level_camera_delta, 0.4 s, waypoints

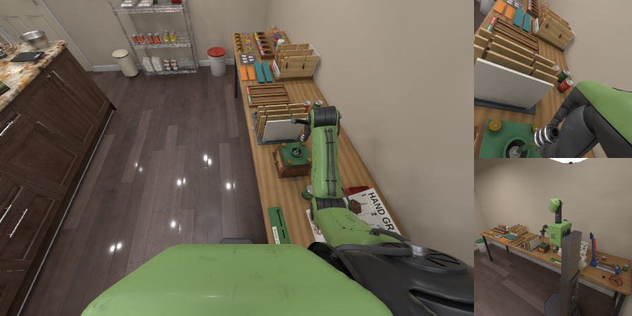R 307 543 460, 8 100 -3, 39 0 92, 15, tips 15 26 124, 15 67 125, 6 45 62, -10 43 56. Base. Head 0 58. Camera 802, 0 85 53, 100 0 0

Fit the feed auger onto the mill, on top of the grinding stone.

R500509500507519512485t501510497i501490497m500500500r500500500 B500500500
